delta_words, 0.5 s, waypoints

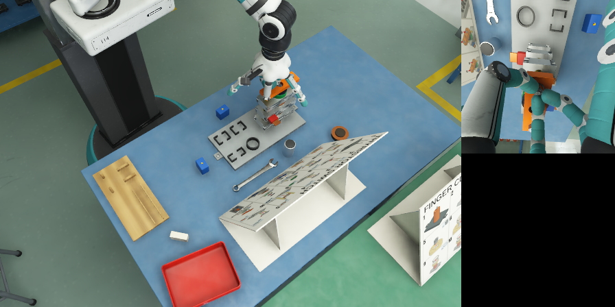R 107 828 674, 0 100 0, 19 0 98, 9, tips 0 -13 133, 105 -34 136, 7 10 132, -7 10 133, -106 -35 135. Base. Camera 1025, 0 87 49, 100 0 0

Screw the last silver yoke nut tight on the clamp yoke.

R left 1 down 1 away 1 cw 60 close 4t500503498i497501502m499499499r501498499l503502503 B500500500
